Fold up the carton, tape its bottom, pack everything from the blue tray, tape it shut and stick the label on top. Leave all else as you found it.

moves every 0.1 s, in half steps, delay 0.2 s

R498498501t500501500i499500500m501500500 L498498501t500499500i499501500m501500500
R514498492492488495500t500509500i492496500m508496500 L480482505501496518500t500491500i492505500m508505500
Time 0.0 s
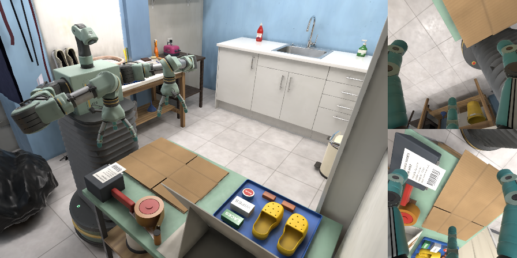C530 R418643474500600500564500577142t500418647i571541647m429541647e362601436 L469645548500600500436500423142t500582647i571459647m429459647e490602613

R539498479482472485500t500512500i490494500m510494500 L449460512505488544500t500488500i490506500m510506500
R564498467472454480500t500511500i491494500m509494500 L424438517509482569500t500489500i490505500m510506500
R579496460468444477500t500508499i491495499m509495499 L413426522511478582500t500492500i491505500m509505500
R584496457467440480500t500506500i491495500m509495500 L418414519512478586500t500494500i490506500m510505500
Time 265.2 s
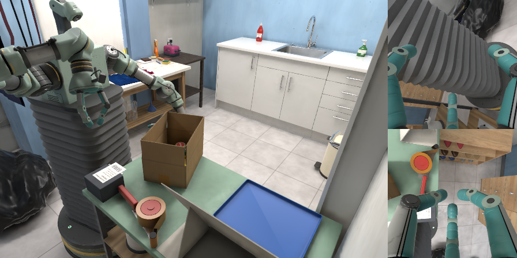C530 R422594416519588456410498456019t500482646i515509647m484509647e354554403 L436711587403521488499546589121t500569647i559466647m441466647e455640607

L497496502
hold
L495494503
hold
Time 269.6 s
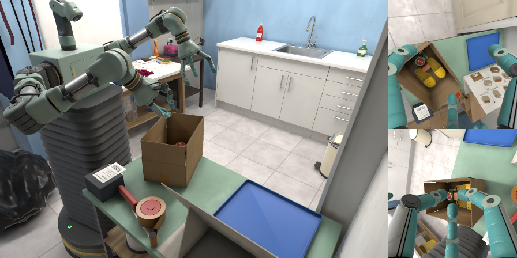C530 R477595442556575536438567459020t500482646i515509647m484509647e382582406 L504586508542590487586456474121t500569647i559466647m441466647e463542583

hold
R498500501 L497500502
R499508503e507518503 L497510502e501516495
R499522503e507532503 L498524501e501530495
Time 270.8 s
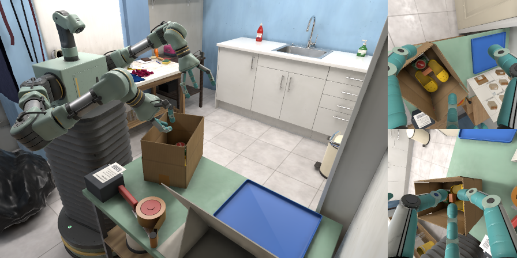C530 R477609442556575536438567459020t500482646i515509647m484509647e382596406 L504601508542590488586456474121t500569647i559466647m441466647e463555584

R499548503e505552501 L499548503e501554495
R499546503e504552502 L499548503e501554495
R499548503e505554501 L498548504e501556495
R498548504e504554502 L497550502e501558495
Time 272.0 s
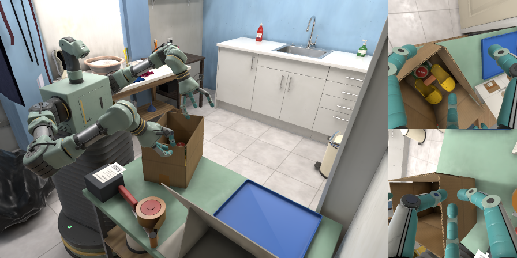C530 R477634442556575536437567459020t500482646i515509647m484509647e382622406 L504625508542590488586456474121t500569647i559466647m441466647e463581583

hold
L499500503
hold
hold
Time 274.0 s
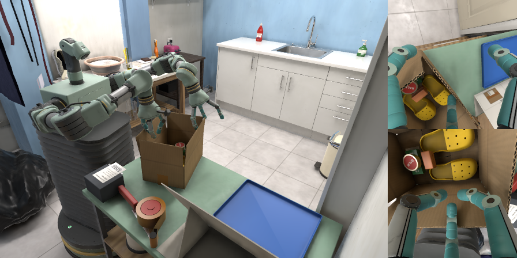C530 R457639478512599507417514446018t500482646i515509647m486507646e402600426 L516637504541590487586457474123t500569647i559466647m439463646e467591577

R475496508 L519496496m503506502
R486498504m494505502 Lm504508502
R518494494m493506502 L498496504m506510503
R557490482m492507503 L486498508m507512503
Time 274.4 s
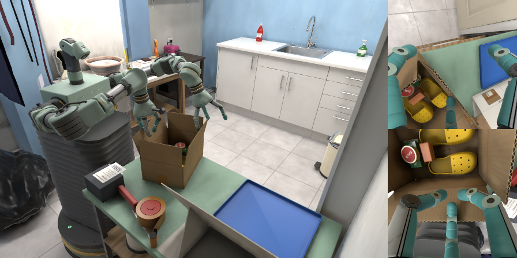C530 R452638479512599507417514446016t500482646i515509647m488506645e401599425 L520637503541590487586457473126t500569647i559466647m436459645e467592575

R577474468504500495500m493507503 L477498512m508513503
R573454454507500489500m494506502 L472498512m508512502
R557450431515500475500m497504501 L468496512m507509501
R543464407522500463500m502499500 L465496512
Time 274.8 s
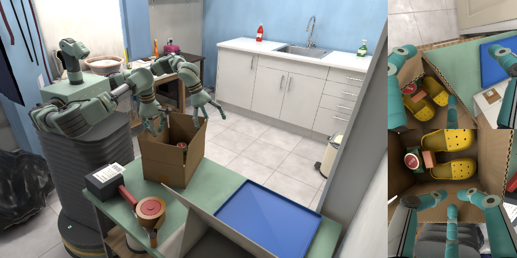C530 R461636476513599509417515446022t500482646i515509647m482511647e402598427 L518638503542590487586456474122t500569647i559466647m440467647e467592576

R536482388527500456500m504496499 L464496510m499497500
R533494380530500452500e432592417 L465498507m496494499
R533498380530500449500e435600427 L465498507m496493499
R533502383531500451500 L466498509
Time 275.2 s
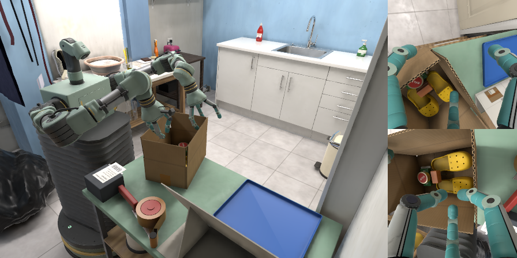C530 R469631462531593521422537449021t500482646i515509647m483511647e396602419 L512637505542590487586456474118t500569647i559466647m444471648e467590580

R526526408525500460500 L466496509
R517560439516500472500 L466496509
R509566472 L472498507
R504546491
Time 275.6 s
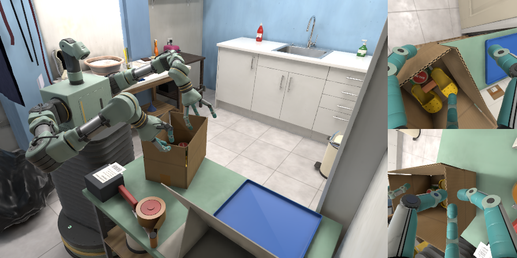C530 R475633444553577535436564458020t500482646i515509647m484509647e385617408 L507637506542590487586456474121t500569647i559466647m441466647e466589582

hold
hold
R498498504
hold
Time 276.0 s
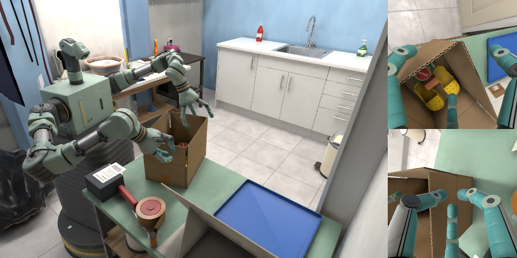C530 R477640441556574537438567459020t500482646i515509647m484509647e381626405 L504637506542590487586456474121t500569647i559466647m441466647e466589584

hold
hold
R498496504
hold
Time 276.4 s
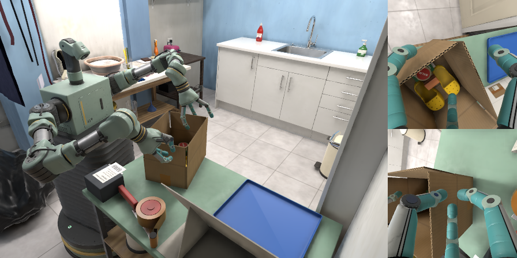C530 R476640441556574537438567459020t500482646i515509647m484509647e381626405 L504638507542590487586456474121t500569647i559466647m441466647e466589584

hold
hold
R503506512500506500500 L510498494500506500500
R509514523500510500500 L520498483500510500500
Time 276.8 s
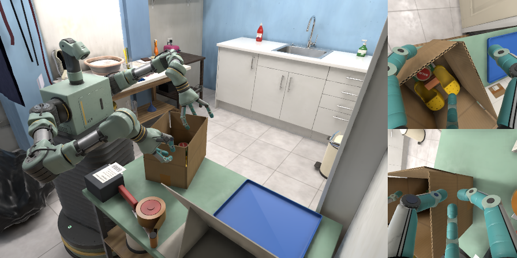C530 R476640442556574537438567459020t500482646i515509647m484509647e381626405 L504638507542590487586456474121t500569647i559466647m441466647e466589584

R511514531500510500500 L517498474500510500500
R512508532 L504496467
R512498539 L491494466
R514496547 L485494467
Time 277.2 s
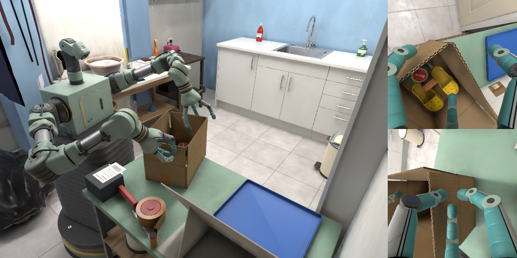C530 R478642445557574534436567462020t500482646i515509647m484509647e382627406 L507638503541590486585456470121t500569647i559466647m441466647e466590581

R516500554 L483498464
R517512553 L482502462
R515524549t500498501 L482506457
R512536544 L481512456i494500501
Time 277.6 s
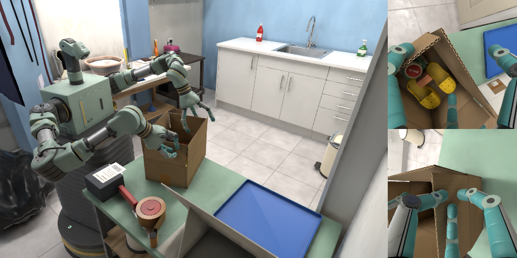C530 R480643451558574534436567462018t500484646i515509647m485510647e386627408 L505638498541590485585456470124t500569647i564465646m441466647e466589576

R510546533t500498501m497499501 L480518454i491500501
R508550525m495500502 L481524456i489500502
R505548516m494502503 L482530457i488500502
R501544509m494504503 L484536461i487500502
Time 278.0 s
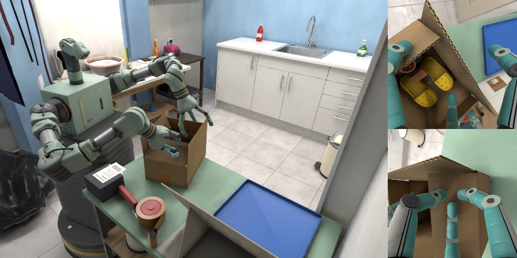C530 R482648458558574534436567462016t500482647i515509647m488506644e389630410 L503640490542590485584456470125t500569647i566466645m441466647e465590569

R500536507t500501500m494507504 L484542465i486500502
R501532506m493508504 L486548469i485500502
R501524506m492509505 L487550475i486500502
R501518506m492510505 L490550480m493500499
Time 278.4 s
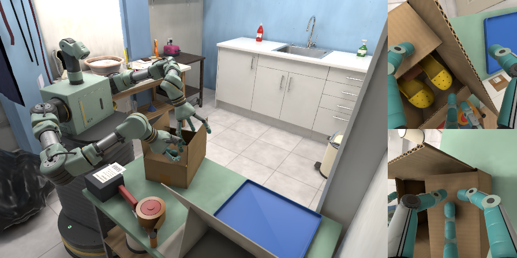C530 R483654459558574534436567462016t500482647i515509647m487503644e390634410 L501646485542590486584456469121t500569647i562466646m444466647e465593563

Rm491510505 L491542485m489499499
R495502496m492509504 L496532493i493498501
R475474466497496499500 Li495498501
R449444430492490495500m494508502 Li498498501
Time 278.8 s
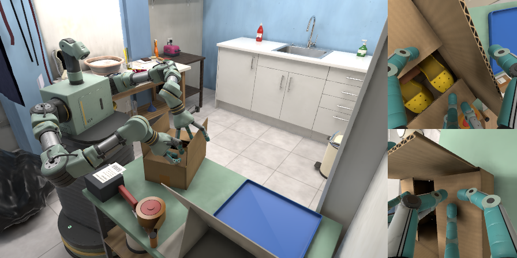C530 R484656460558574534436567462019t500482647i515509647m484508647e390636411 L499653481541590486585456469118t500569647i554466647m440467647e466598560

R410432416478472487500m497505501 Li500498501m498497500
R375436427463454478500m504497498 Li501498500
R350454447451438473500m506494498 L498508501i503498500m499496500
R341460460445430470500m505494498 Li503498499
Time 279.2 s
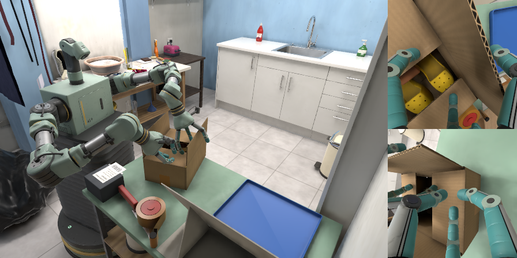C530 R475648450558574534443567452025t500482647i515509647m478516649e382632406 L499654481541590485585456470117t500569647i553466648m440467647e466599560

R345468474444426468500 Li504498499
R355470491441424468500 Li505498499m498496499
R375476516441424468500m501499499 Li506497499m498495499
R395480539440424466500
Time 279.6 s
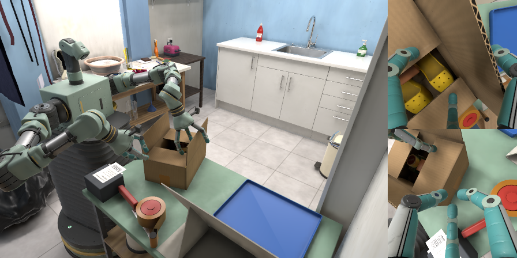C530 R449642443558574534480554418020t500482647i515509647m484510647e359627397 L499654481541590485585456470118t500569647i555466648m441467647e466599560

R415484560441424468500 Li506497498
R427488573440422466500
R442492586441422468500 Li505498498m498495499
R458494597441424468500 Lm498495499
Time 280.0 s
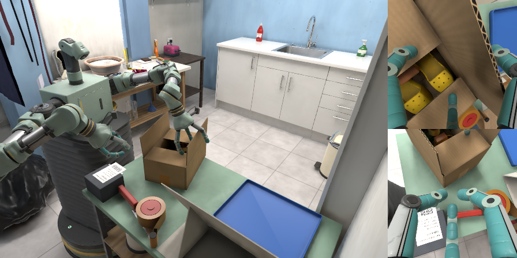C530 R432639448559574534527522406019t500482647i515509647m485509646e343625395 L499654481541590485585456470121t500569647i559465647m440466647e466599560

R495500617448434471500
R533508634455442475500
R567514644464452479500 Li501498500
R578516640471460482500
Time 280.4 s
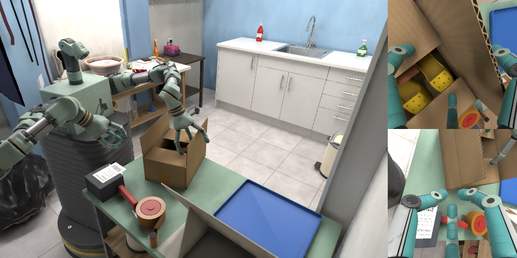C530 R426639464558574534564484424019t500482647i515509647m485509646e347622396 L499654481541590485585456470123t500569647i562465646m440465646e466599560

R558510601481474488500 Li500499501
R529504557
R507498519496496498500
R499498503499500498500 Lm500497500
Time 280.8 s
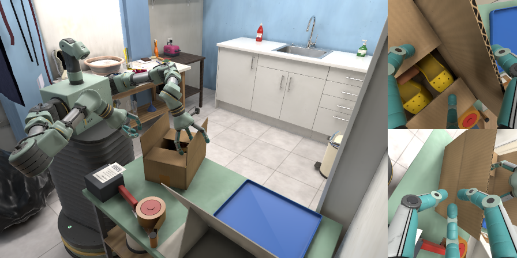C530 R437642485557574534576467444019t500482647i515509647m485509646e375618403 L499654481541590485585456470124t500569647i561465646m439465646e466599559

R498498501 Li500499500
Lm500497500
Li499499500
R518498494
R549500480 L499508503i498500501
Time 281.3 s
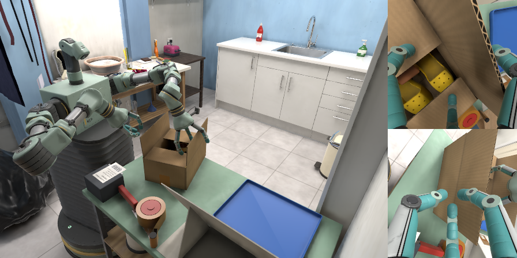C530 R438642486558574534576466444019t500482647i515509647m485509646e378617404 L499654481541590485585456470124t500569647i561465646m439465646e466599559

R570500473 L499512503m501497500
R571496474 L499514503
R558492480 L500516504
R546492484 Li497500500m501497500
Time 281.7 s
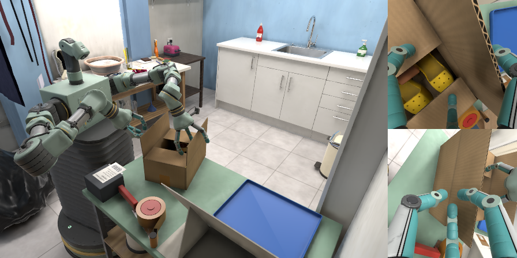C530 R444642484558574534576466444019t500482647i515509647m485509646e379619405 L499654481541590485585456470123t500569647i561465647m440465646e466599559

R543496486
R541500487m501503501 Li497500500
R541504487m501504501
R544508488 Li497499501m501498501
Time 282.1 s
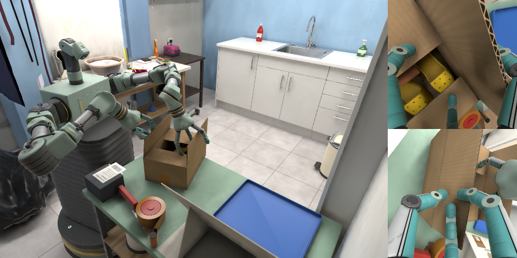C530 R452641480558574534576467444018t500482647i515508647m484506646e381619406 L499656481541590485585456470123t500569647i560466647m440465646e466600560

R539510491i501502500m499507502
R527508495m499508502
Rm498509502 Li499497500m501498500
Rm498510502
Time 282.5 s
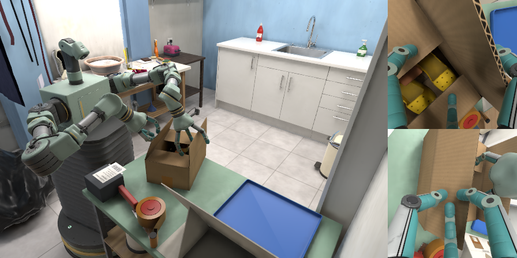C530 R458642478558574534576467444017t500482647i515508646m485503645e383620406 L499655481542590485585456470121t500569647i559467647m440465647e466600560

Rm498511503
Ri500499500m498512503 Li500496499
Rm498512503 Lt500499500
Rm498513503 Lm501499499
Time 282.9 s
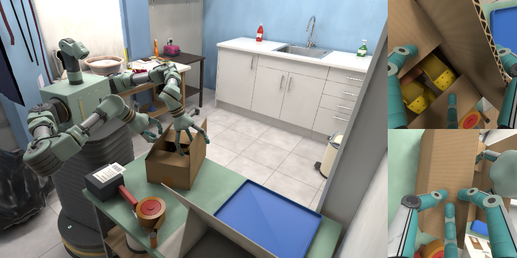C530 R460643477558574534576467444018t500482647i516510646m484504645e383621407 L499656481542590485585456470121t500569647i559467647m440465647e466600560

Rm499513503
R505500501m499513503
R511500496500494500500 Li502496500m500498500
R522504489500490500500
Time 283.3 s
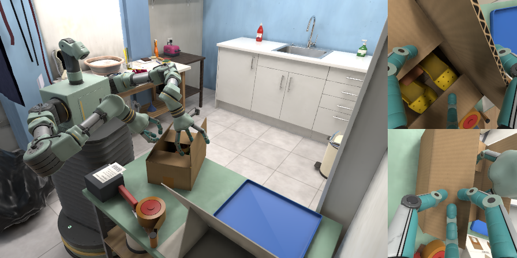C530 R460643477558574534576467444020t500482647i516509646m484509646e383621407 L500656481542590485585456470120t500569646i558466647m441466647e466600560

R530512487 Lt500499501i502495500m499498500
R538522489 Li502496499
R539530491m499508502 Li502496499m499497500
R539536491499498498500 Li503496499
